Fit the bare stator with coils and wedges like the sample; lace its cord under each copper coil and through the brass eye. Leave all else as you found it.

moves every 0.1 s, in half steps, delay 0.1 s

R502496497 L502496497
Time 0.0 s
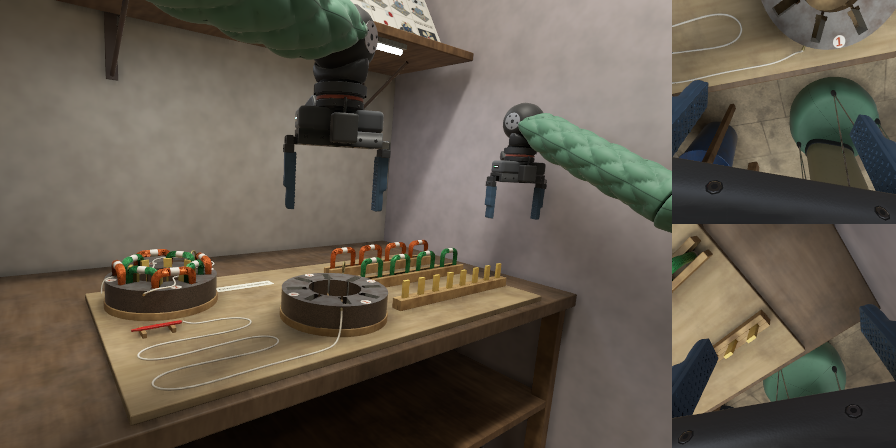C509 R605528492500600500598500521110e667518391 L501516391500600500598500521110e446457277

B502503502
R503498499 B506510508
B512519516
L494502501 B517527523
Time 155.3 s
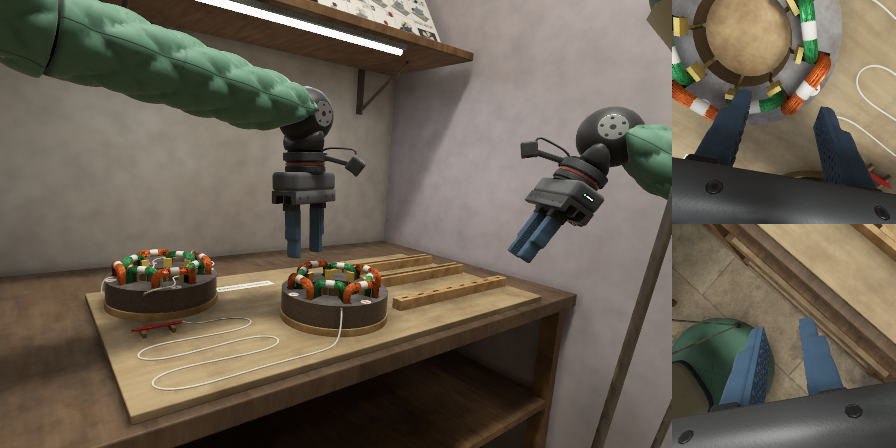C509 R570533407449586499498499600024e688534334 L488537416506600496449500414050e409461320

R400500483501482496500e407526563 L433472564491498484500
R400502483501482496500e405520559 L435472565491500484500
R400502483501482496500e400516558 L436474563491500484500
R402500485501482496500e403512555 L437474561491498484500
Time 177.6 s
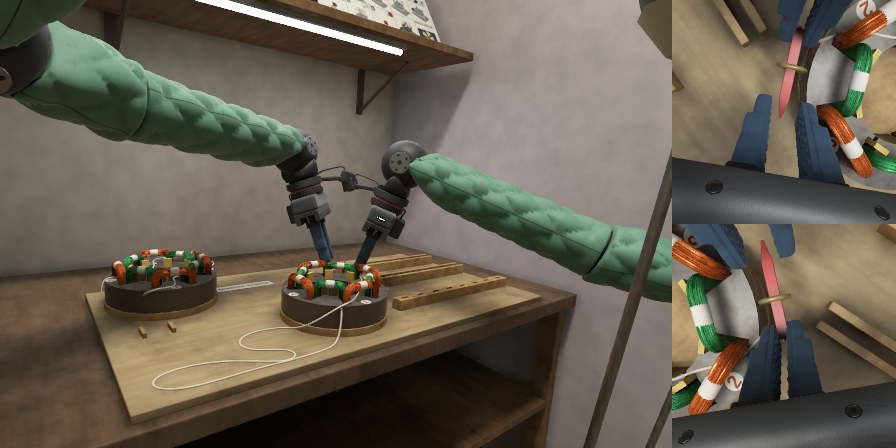C509 R513552445466594505516500599007e641534387 L499548447534594495485500401020e424475339

L508512498
L506506499
L504500498
hold
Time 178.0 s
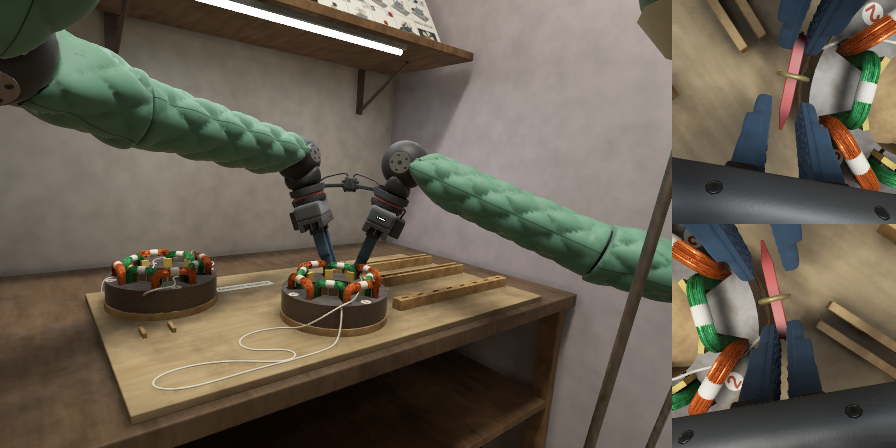C509 R513552445466594505516500599007e641534387 L501552447534594495485500401020e425476339

L501498498500500500480
L503498499
hold
hold
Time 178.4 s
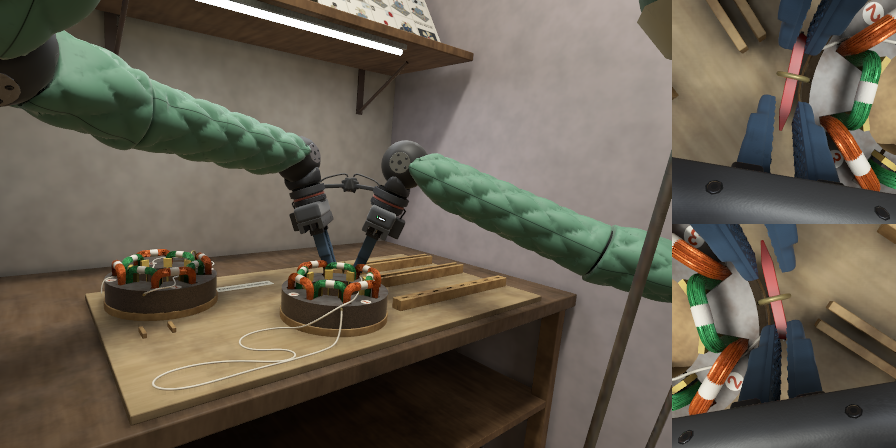C509 R513552445466594505516500599007e641534387 L501552447534594495485500401008e425476339

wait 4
R501498498500500500513
hold
hold
hold
R506494499 L498496499
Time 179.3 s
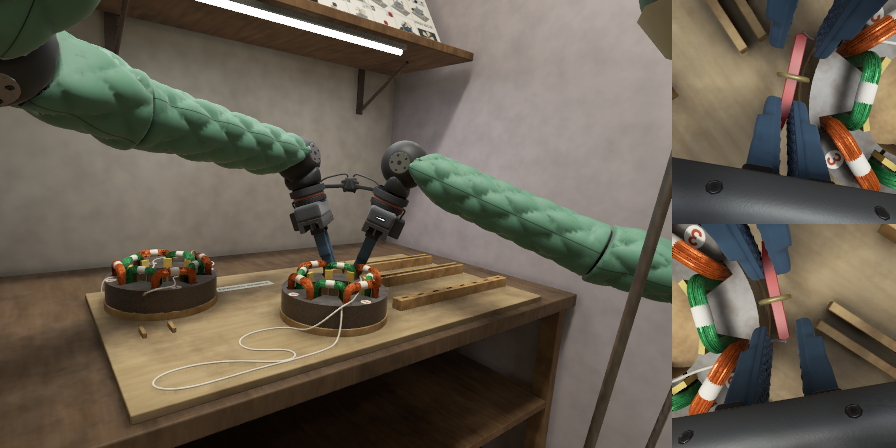C509 R513552445466594505516500599020e640534386 L501552447534594495485500401007e425476339

R506488499 L493496500
R507480497 L482498502
R508472498 L469498503
R508468496500502500500 L463498504500504500500
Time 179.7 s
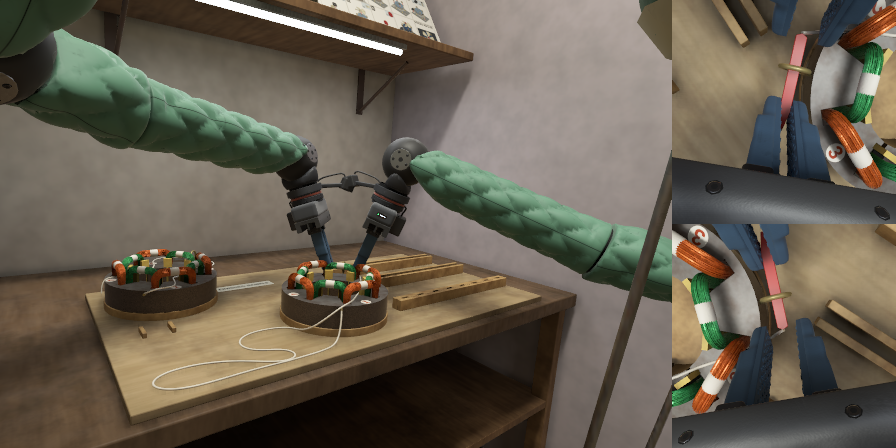C509 R514550445466594505516500599020e641534387 L498552448534594495485500401007e425476339

R505464489500506500500 L463498504500510500500
R500470483500512500500 L472496503499518497500
R492478476500518500500 L477496502498528499500
R487486469500524500500 L483496500500534500500
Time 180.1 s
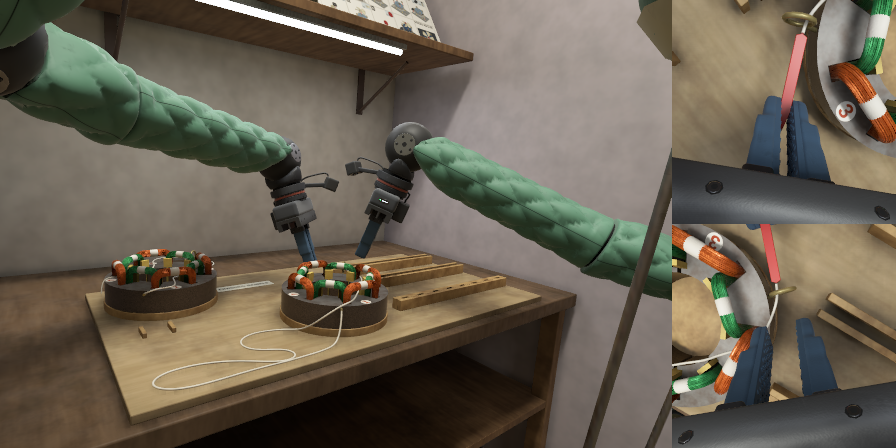C509 R514543443466594507521500598020e640534386 L490552449535593492477500403007e424474338

R480490465500528500500e458512462 L484496502502536501500
R479492467500528500500e456510461 L488496499500536500500
R479494467500528500500e458510462 L488496499500538500500
R482496469500528500500 L488496499500538500500
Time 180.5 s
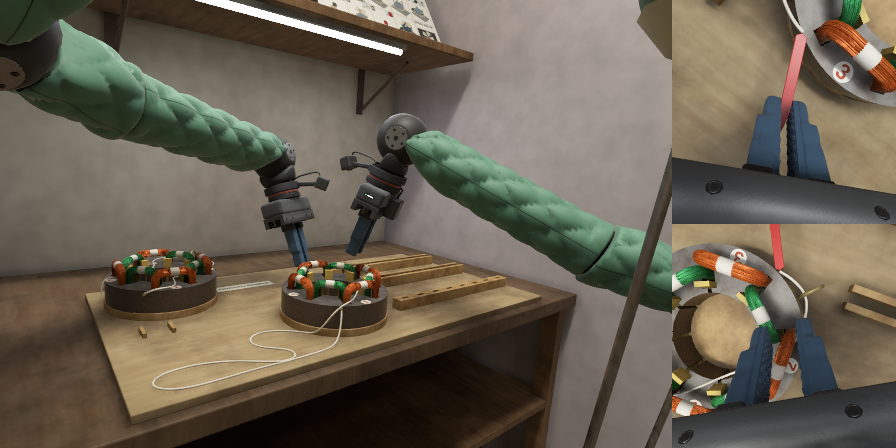C509 R510541436468594513539500592020e633537378 L486552449532593483452500412007e424472343

R485498473501528498500 L488496499499536502500
R485500473500528500500 L489496498501536503500
R485500476502528501500 L493496496502534501500
R487500477502528501500 L499496490500526500500e507490522
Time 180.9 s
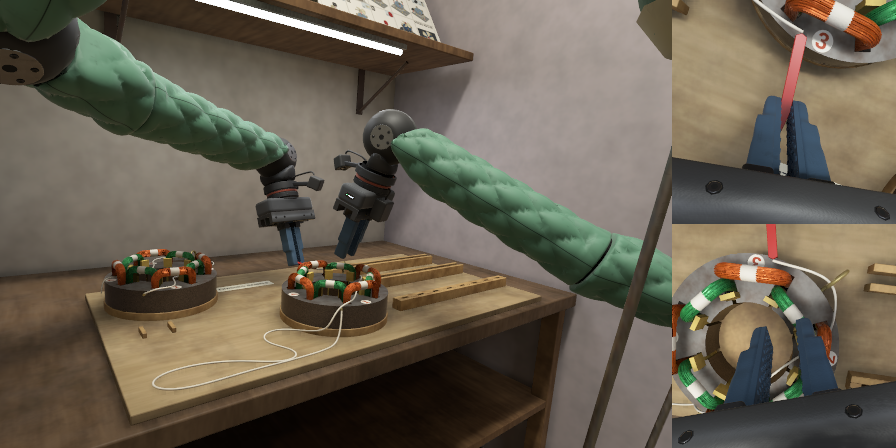C509 R506541431472594519556500583020e626539369 L484552449526593476432500427007e426470347

R487500477500530500500 L509496480500518500500
R487504479500526500500 L517496471500510500500
R487508484500522500500 L525498466
R490514491500518500500 L528498466
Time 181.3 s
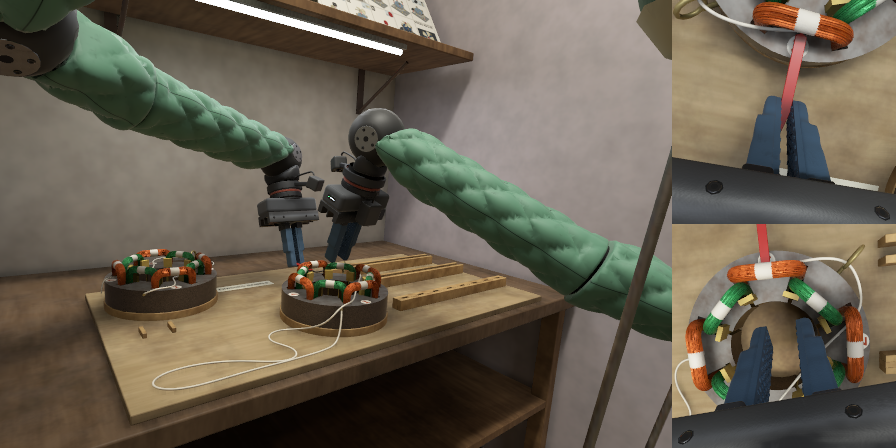C509 R502542425477594525574500567020e620540360 L484551445521594472420500440007e425468347

R492516494500512500500 L528498466
R496516499500506500500 L523496472
R499512502 L517496482
R501508503 L509498490
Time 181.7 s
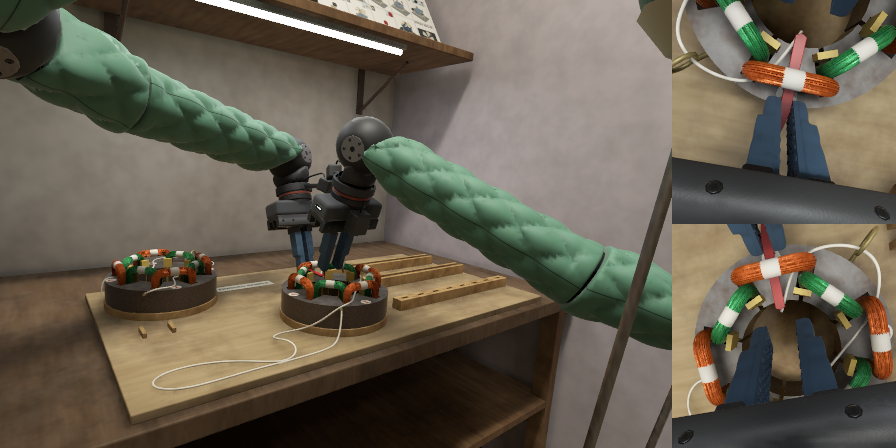C509 R500546424480594527580500560020e617540356 L490552438521594472420500440007e423470344

hold
L504496498
hold
hold
hold
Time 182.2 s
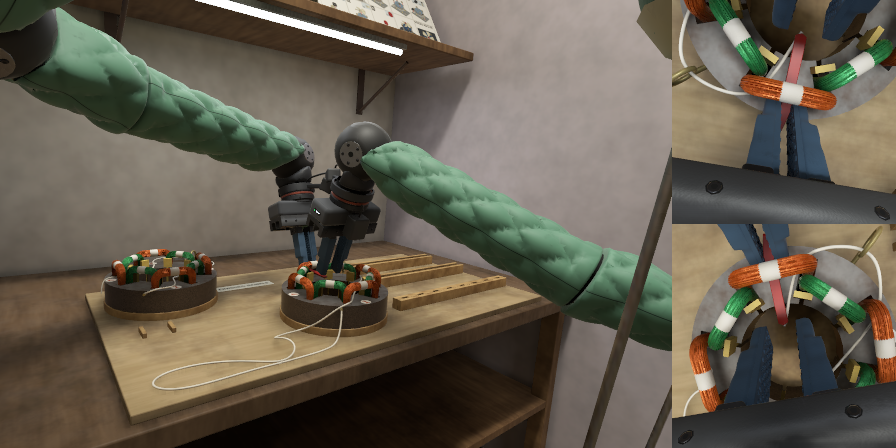C509 R499547425480594527580500560020e617540356 L491552437522593472420500440007e423470343

R498504506
R495510511500502500500
R495514511
R498514506
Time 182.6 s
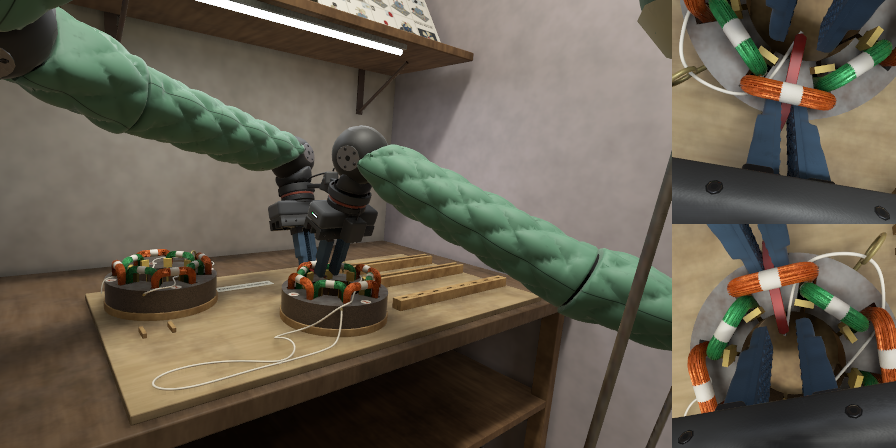C509 R498549426480594527581500559020e616540357 L491552437522593472420500440007e423470343

R502510501
hold
R501498498
R501498498502500501480
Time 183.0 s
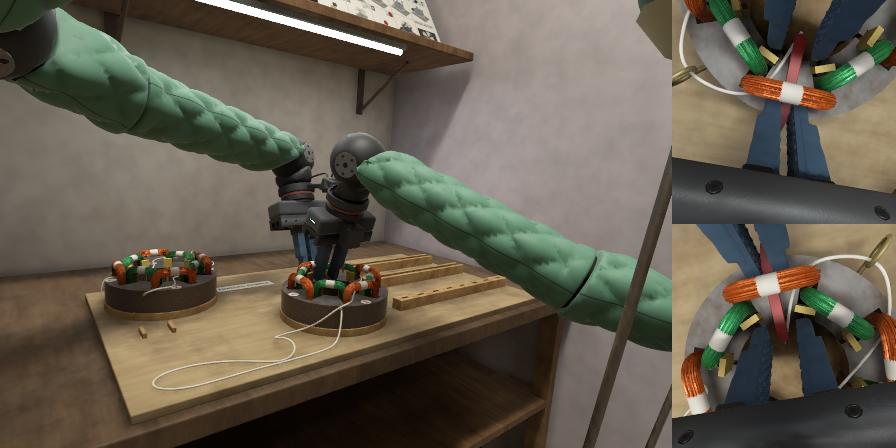C509 R498551427480594527581500559020e616540357 L491552437522593472420500440007e423470343

R503498499
hold
hold
hold
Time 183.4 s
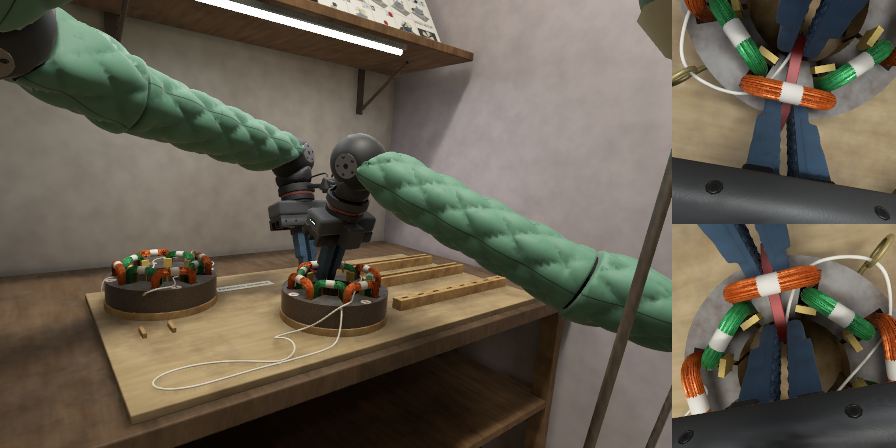C509 R498552427480594528581500559007e616540357 L491552437522593472420500440007e423470343

hold
L503498499500502500513
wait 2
L501496498
R505496496 L500494500
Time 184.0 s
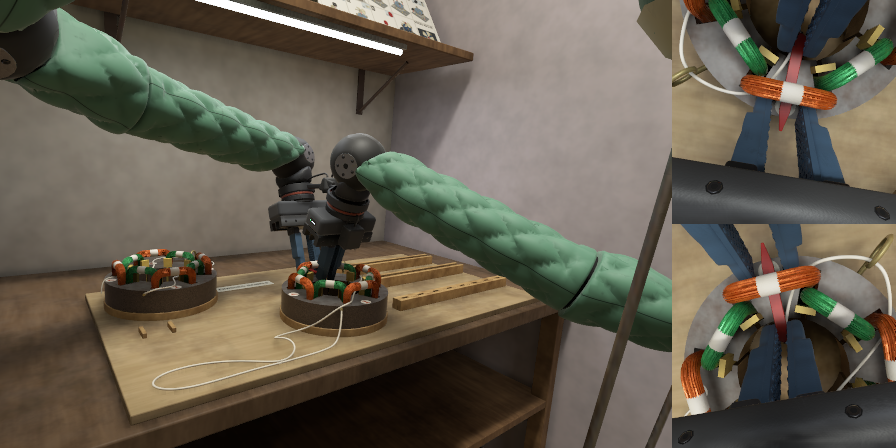C509 R498552427480594528581500559007e616540357 L491552437522593471419500441020e423470343

R509496490 L501492503
R515498481498500499500 L498488506501498503500
R523498470 L493482507
R527496463 L489478505502494501500
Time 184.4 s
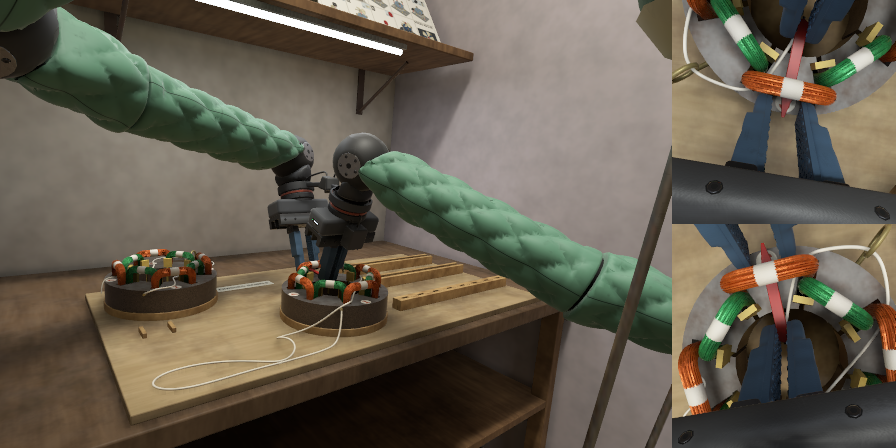C509 R500551425480594528581500559007e618540355 L490551438521594472420500440020e423469344

R531496461500498500500 L487480501502488501500
R528498466498490499500 L484486494502480501500
R521498476498482499500 L485492487500476500500
R516498491500476500500 L485494483500474500500
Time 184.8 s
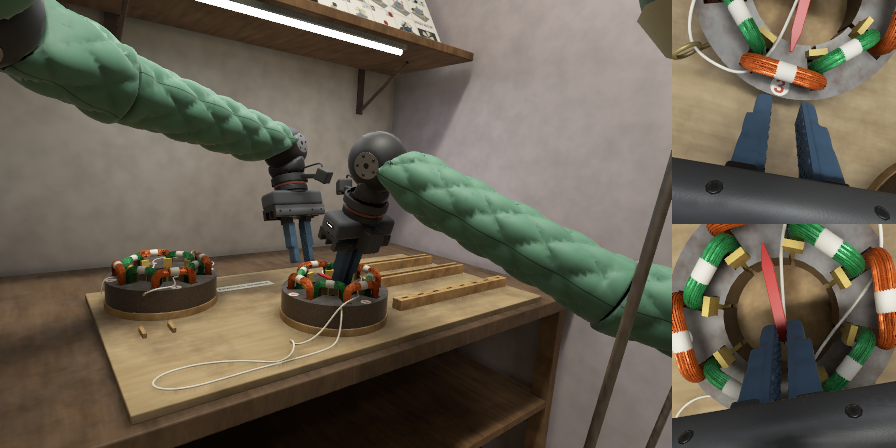C509 R505551417480594526579500562007e624542351 L487547438523594475425500433020e421468341

R512498501500468500500 L485496483500472500500
R509498504499464502500 L483496482500470500500
R509498504499462502500 L486496481500470500500e485496468
R508496506500464500500 L487496479500472500500
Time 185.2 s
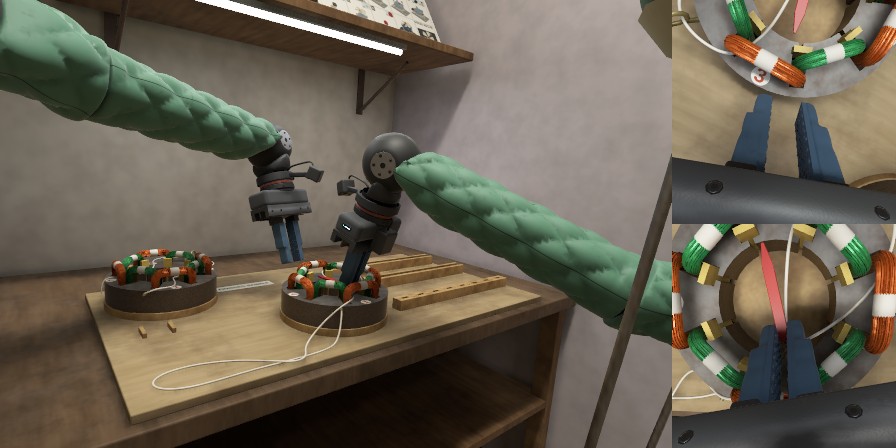C509 R508551416474594521563500578007e631542357 L483547434528594480441500419020e417468333

R507496504500464500500 L488496478500472500500
R507498504500462500500 L490496476500470500500
R506496506500462500500 L492496476500470500500
R504496508500464500500 L494496477500472500500
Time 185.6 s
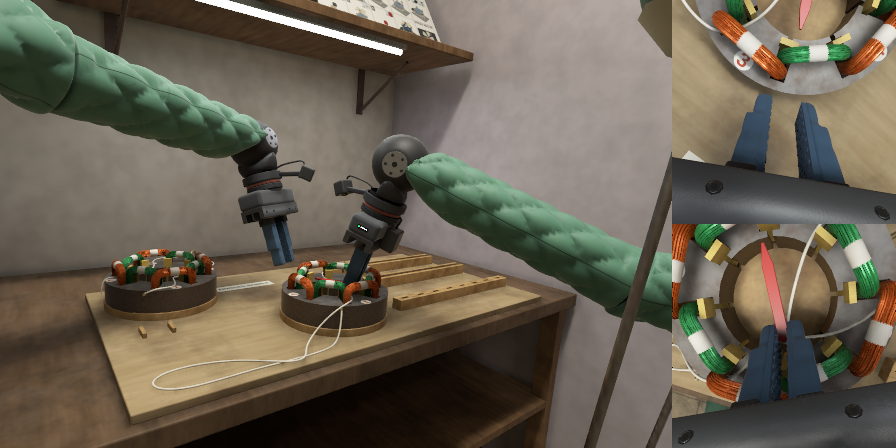C509 R509551417470594513538499592007e637540367 L480546430532594487461500408020e414467324

R506498506499464502500 L497498476500472500500
R504498508499464502500 L499498473500472500500
R503498507498462499500 L499496473500472500500
R503496507500462500500 L497496472500470500500
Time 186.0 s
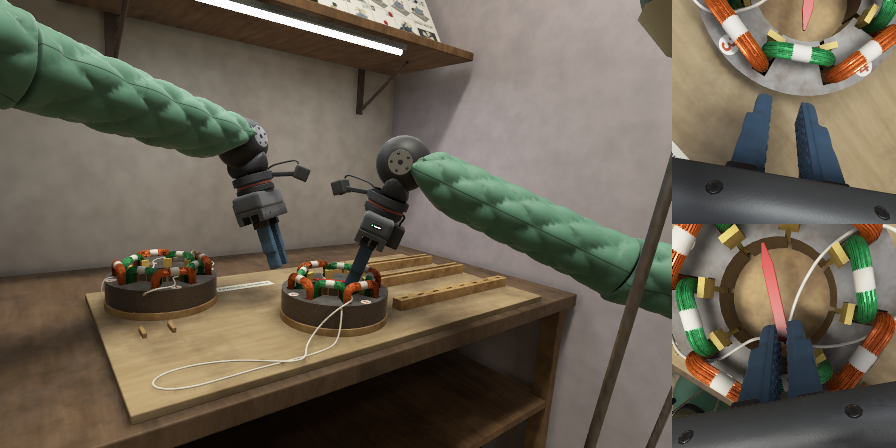C509 R509551419467594504512500599007e641537377 L478546425534594494481500402020e411467315

R501498506500464500500 L499496473500470500500
R501498506500464500500 L501498474500472500500
R500496507500462500500 L503498473500472500500
R500496507500462500500 L505496475500472500500
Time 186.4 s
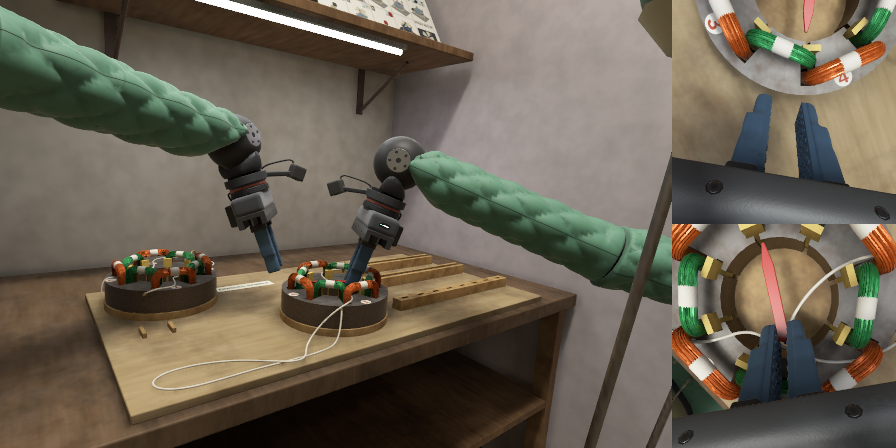C509 R509551421468595495483500599007e643534387 L478546419534594501504500400020e409466306

R500496507500464500500 L508498474500472500500
R499498504500464500500 L510498475500472500500e494496477
R495496504499466502500 L514498476500470500500
R491498499497472501500 L512496475500472500500
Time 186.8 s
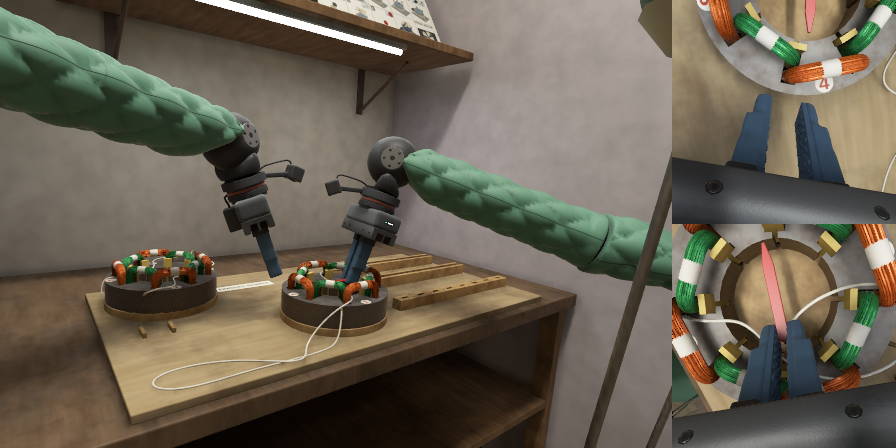C509 R508551422471595486456500590007e643529397 L479546414533594509525500403020e407465298

R486498493500478500500 L512496475500472500500
R478496483500486500500 L513498477500472500500
R471496475 L515498478500472500500
R467498473 L515500481500476500500
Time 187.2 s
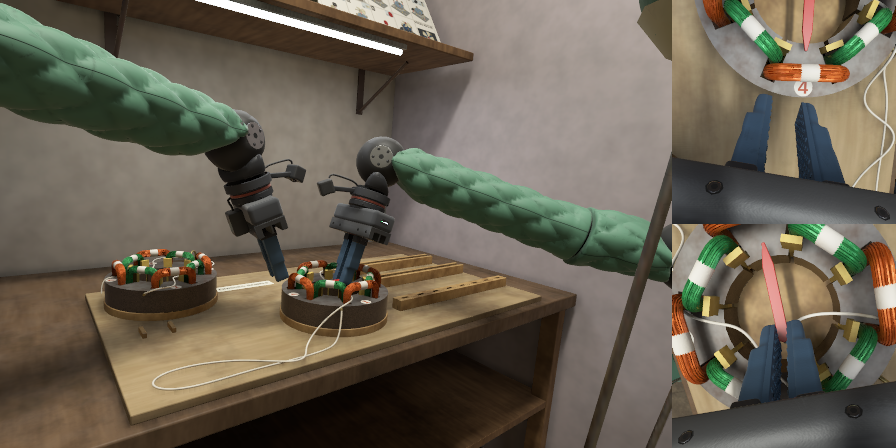C509 R505551421473594480441500581007e639527402 L481546409531594516546500411020e407465291

R469498474 L515500488500482500500
R476496482e466502489 L513500495500488500500
R485496487 L511500498
R493498493 L507500500500498500500
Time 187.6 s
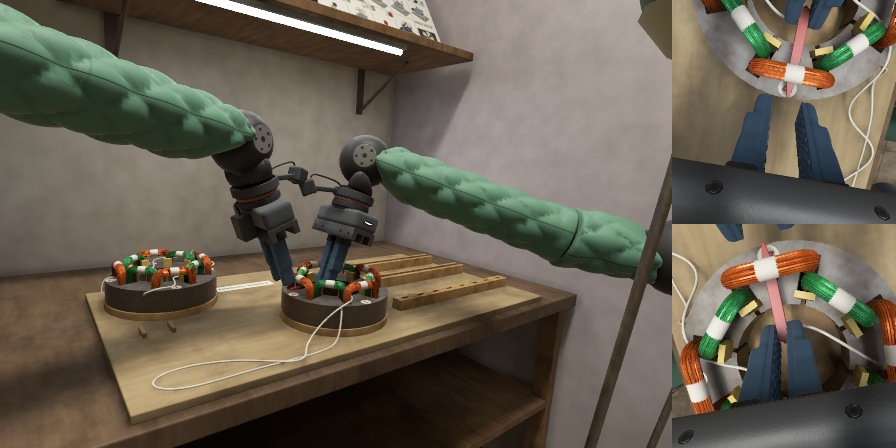C509 R498551416474594480441501581007e632528400 L483547406528594520558500418020e407466289

L506500499
hold
hold
hold
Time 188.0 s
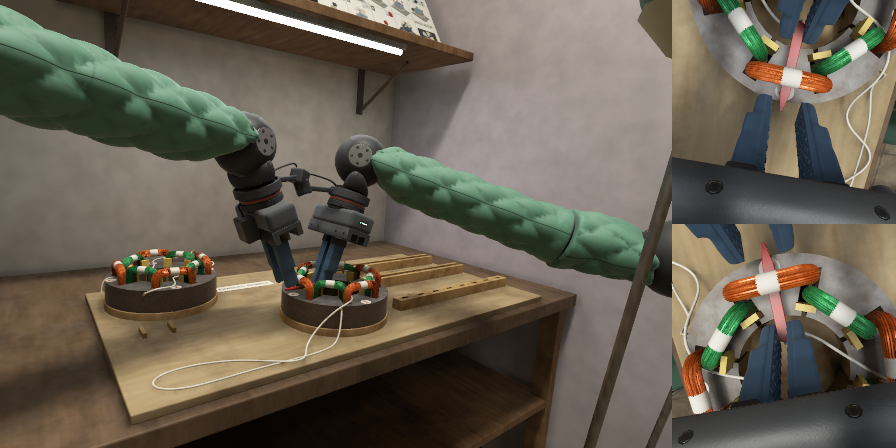C509 R496551415474594480441501581007e631528399 L484547406528594520559500419020e407467289

hold
L508502506
L513508509
L514512507
L509514504501500503500
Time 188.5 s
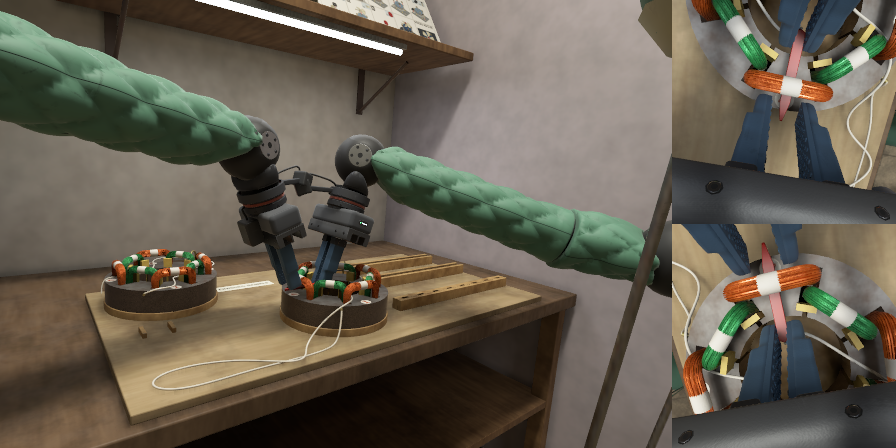C509 R496551415474594480441500581007e631528399 L485549407528594520559500419020e408468290

L504510501
L503502499500500500500
L501498498
hold
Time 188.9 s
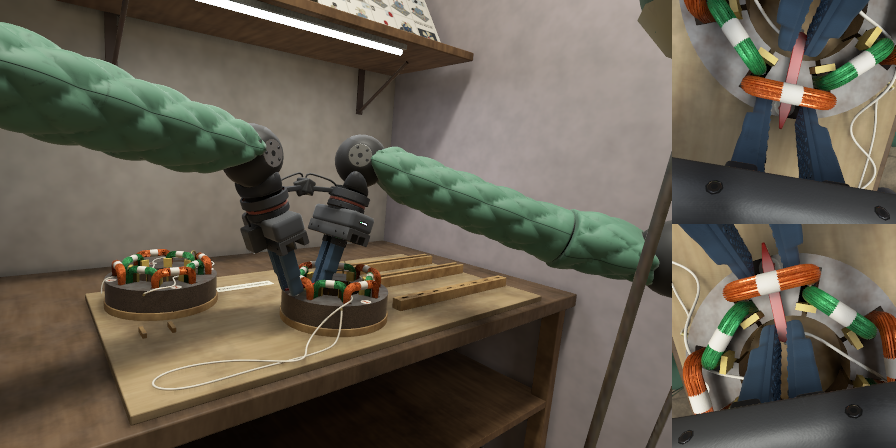C509 R496551415474594480441500581007e631528399 L486551408528594520559500419020e409470291

hold
L503496499500500500480
hold
hold
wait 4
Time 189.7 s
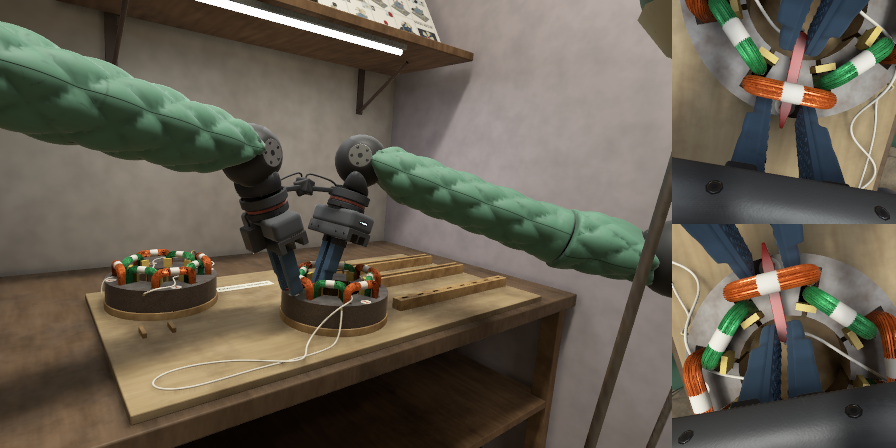C509 R496551415474594480441500581007e631528399 L486551408528594520559500419018e409470291

L503498499
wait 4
R504496498500500500513
hold
hold
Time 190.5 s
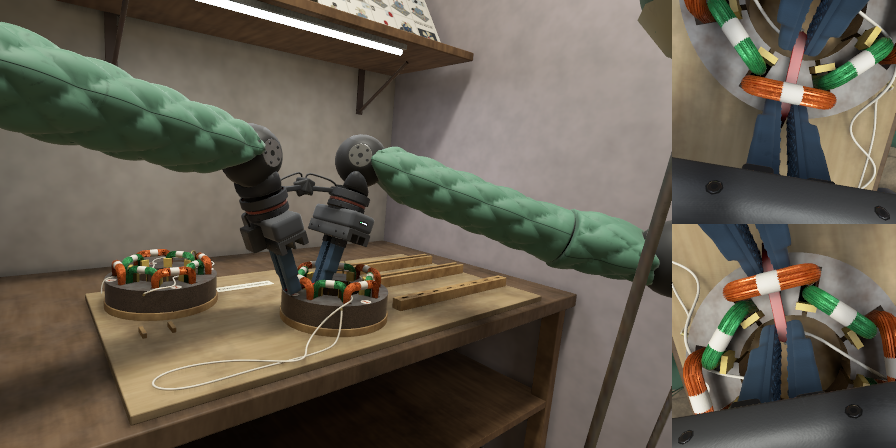C509 R496551415474594480441500581007e631528399 L486551408528594520559500419007e409470291

hold
hold
hold
R503494499 L502498497
R504490501 L497498493
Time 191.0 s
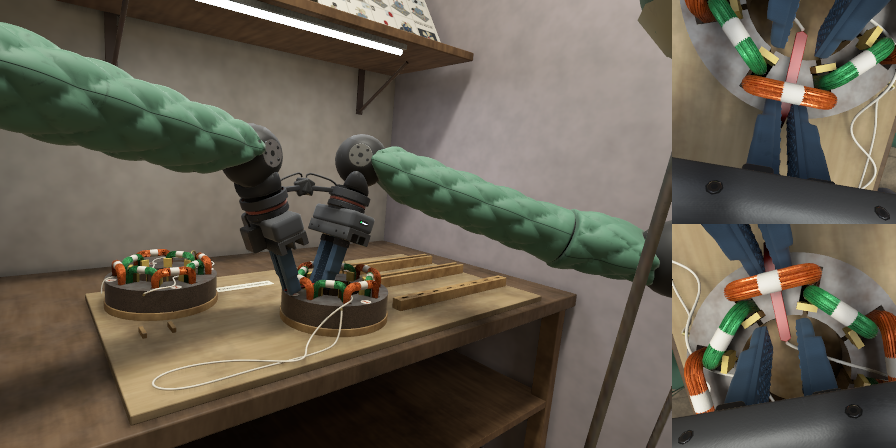C509 R496551415474594480441501581020e631528399 L486551408528594520559500419007e409470291

R507482504 L490496491
R512472508 L481496485
R516464508501500503500 L474498478501500498500
R519458508 L469498474
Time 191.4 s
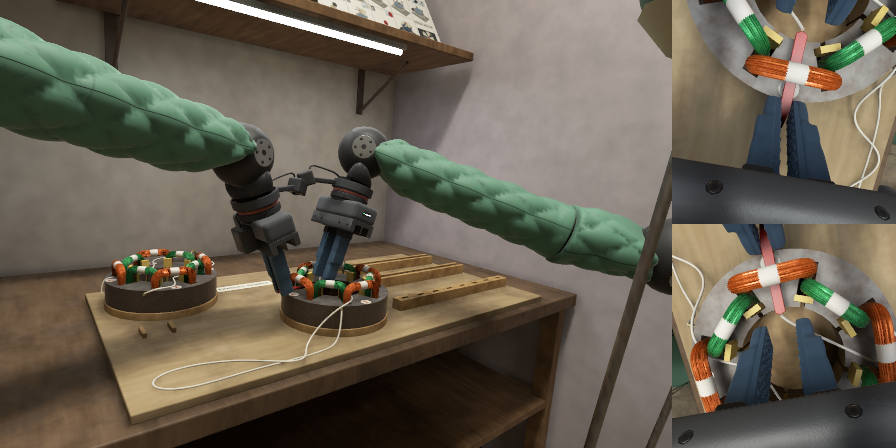C509 R498547416473594480441500581020e632528400 L482551405528594520559500419007e408468288

R526454508499502502500 L464494471
R534450503500506500500 L460492466
R543450497500514500500 L454490462
R552452491500520500500 L447484457
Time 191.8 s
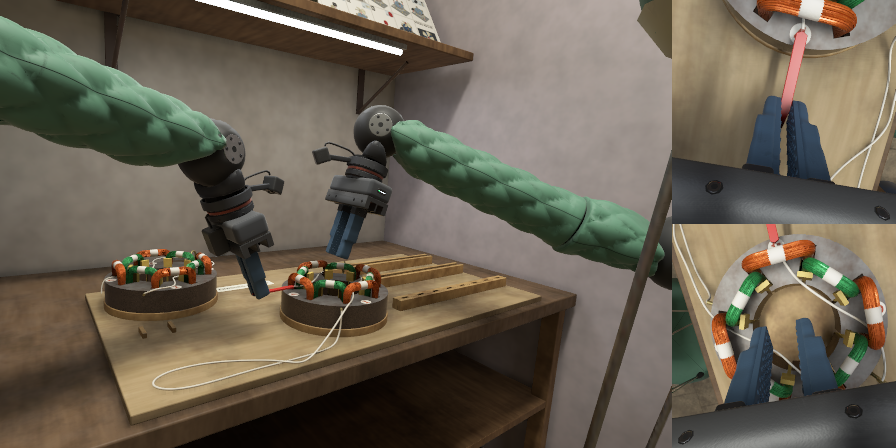C509 R504537418472594481444500583020e635527402 L474551399529594521559500419007e406462280

R562462484500524500500 L440480453
R570472475500530500500e546520461 L435476449
R575482471500534500500e551522450 L434474448
R573488470500534500500e552520448 L434472451
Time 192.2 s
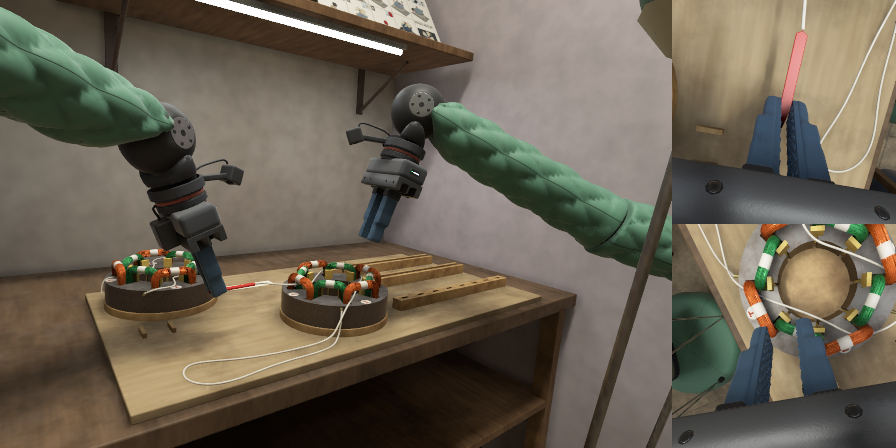C509 R517530414468594488462500593020e646529397 L460547388529594521559500419007e402452268

R572488471500534500500 L433474450
R573490470500536500500 L433476450
R571490470500534500500 L433474450
R567490473498532499500 L435474449500500500500
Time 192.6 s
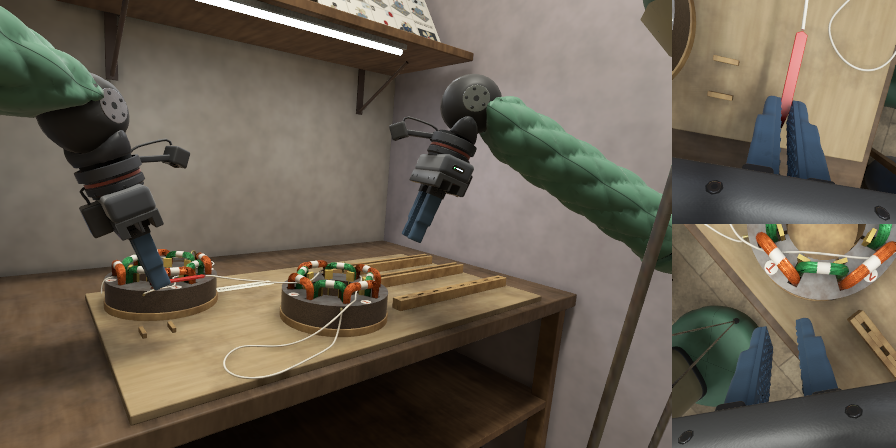C509 R533528407466594497488499599020e659533384 L445541377529594521559500419007e401439256

R555490479498528499500 L434474448
R537494484500518500500 L435474449
R522496493500508500500 L434474451
R511498498500504500500 L434474451
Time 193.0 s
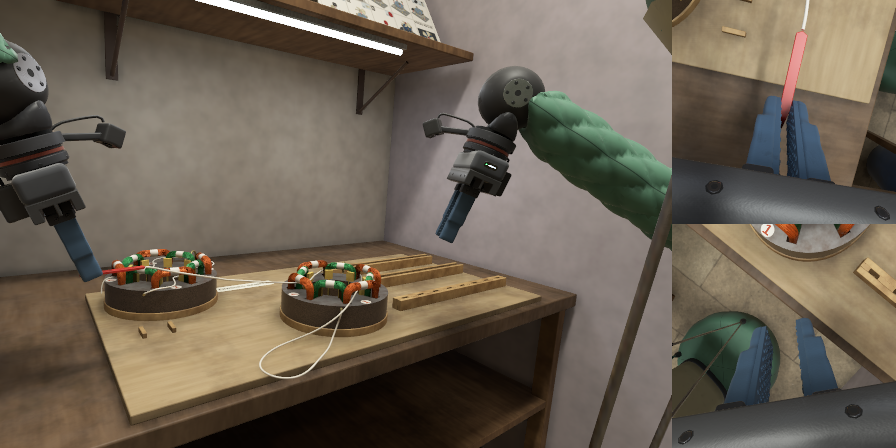C509 R543526403466594502506500600020e669535375 L430536366529593521559500419007e402426245

L433474450
R501498498 L435474449
L434472448
L435472449
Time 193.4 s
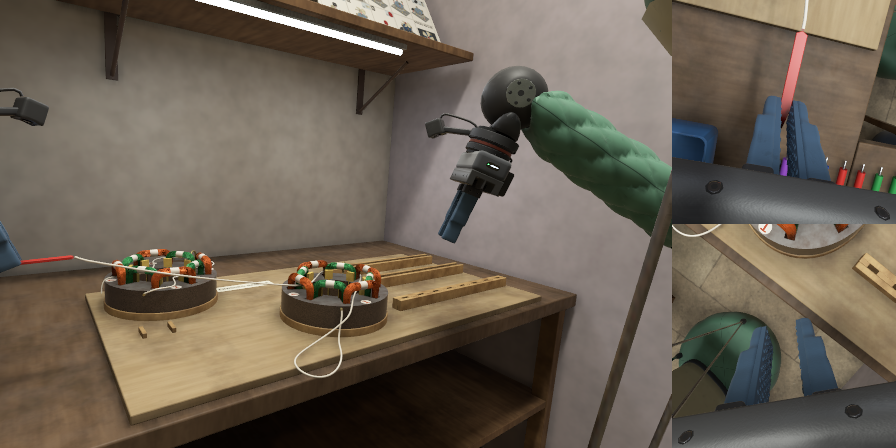C509 R543526403466594502507500600020e670535374 L414531355529593521559500419007e403414237

L434472448
L434474448
L435474449
L435474449
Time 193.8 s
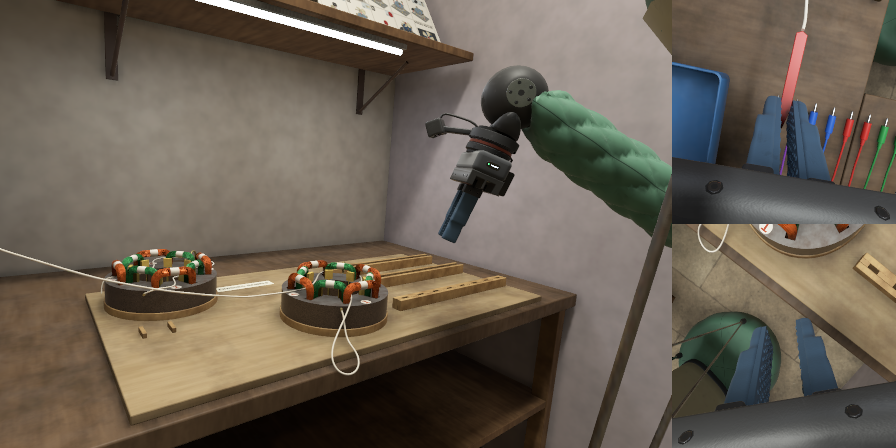C509 R543526403466594502507500600020e670535374 L399526344529593521559500419007e406404231

L434472448e510480482
L434472448e510486482
L442476454e507492486
L449478458e504490493
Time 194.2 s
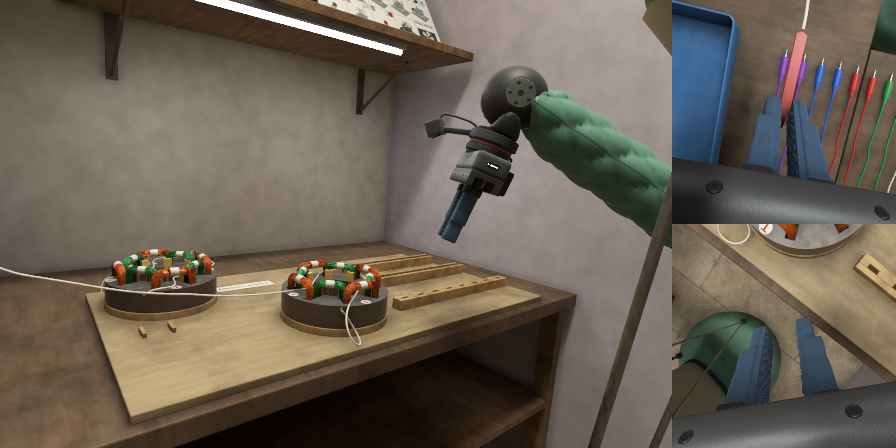C509 R543526403466594502507500600020e670535374 L385521333529593521559500419007e409397226

L462482470e501496498
L477488480
L487490491
hold
